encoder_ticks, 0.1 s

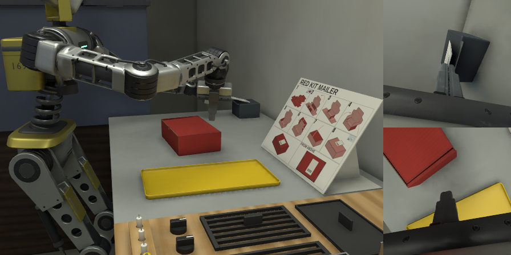R joints 74 19 -69 68 83 -89 -38, 536 -56 159, -4 27 -96, 99 -10 -7, 0. L joints 40 39 -20 40 -77 10 28, 673 545 105, 95 17 -26, -26 -4 -97, 0. Torso joints 419. Base. Camera 426 -1220 465, 3 96 -28, 100 -4 -1
2895,2263,1264,2823,2991,1034,1615,0,2500,2497,1818,2501,1176,2159,2368,0,419,0,0,2048

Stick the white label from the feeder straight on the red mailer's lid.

2895,2264,1264,2824,2990,1034,1617,0,2479,2567,1718,2598,936,2117,2737,0,419,0,0,2048
